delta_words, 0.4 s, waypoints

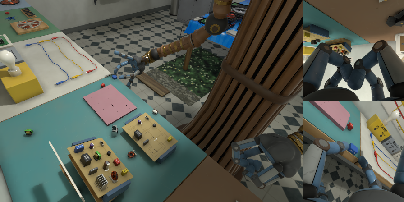R -155 637 857, -77 16 -62, -63 0 78, 39, tips 0 -29 179, 146 0 158, 0 30 179, -146 0 157. L 283 516 224, -75 63 -17, 59 54 -59, 0, tips 0 4 97, 6 -4 110, 0 -13 127, -9 4 121. Base. Camera 652, 4 70 71, 100 -6 0

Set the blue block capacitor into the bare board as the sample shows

R left 13 down 4 near 9 tipnear 6 cw 1 tipleft 7 close 1t500500499i500500500m500500500r500500500 L left 1t500505566i502503418m500502400r497494403 B500500500
